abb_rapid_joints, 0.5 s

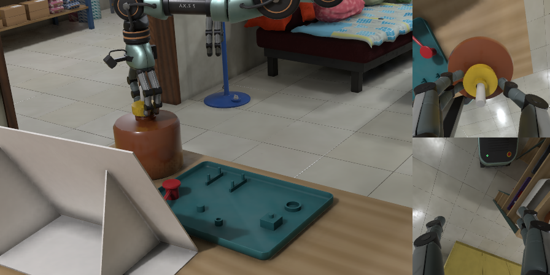R joints 15 -6 98 -7 -113 -91, 487 -203 200, 0 0 -100, 0 100 0, 126, tips 0 -75 146, 12 74 147, -12 74 147. L joints 39 -7 54 -6 -93 132, 611 174 160, 0 0 -100, 61 -79 0, 60, tips 0 39 146, 12 -38 146, -12 -38 147. Torso joints 931. Base. Camera 238 1530 645, 16 -91 -38, -99 -14 -7
T_ROB_R: MoveAbsJ [15.0,-6.5,97.8,-6.8,-112.8,-90.9], vmax, fine, tool0;
T_ROB_R: g_MoveTo 126.1;
T_ROB_R: Set_thumb [0.0,-74.9,145.6];
T_ROB_R: Set_index [11.5,73.6,146.7];
T_ROB_R: Set_middle [-11.5,73.6,146.7];
T_ROB_L: MoveAbsJ [38.6,-7.0,54.1,-5.7,-92.5,131.6], vmax, fine, tool0;
T_ROB_L: g_MoveTo 59.6;
T_ROB_L: Set_thumb [0.0,38.6,145.5];
T_ROB_L: Set_index [11.5,-38.4,146.2];
T_ROB_L: Set_middle [-11.5,-37.8,146.7];
Set_torso [930.9];
Set_base [0.0,0.0,0.0];

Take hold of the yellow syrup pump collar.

T_ROB_L: MoveAbsJ [38.6,-6.9,54.1,-5.5,-92.4,167.1], vmax, fine, tool0;
T_ROB_L: g_MoveTo 36.3;
T_ROB_L: Set_thumb [0.0,21.4,142.8];
T_ROB_L: Set_index [11.5,-25.0,144.7];
T_ROB_L: Set_middle [-11.5,-23.9,144.9];
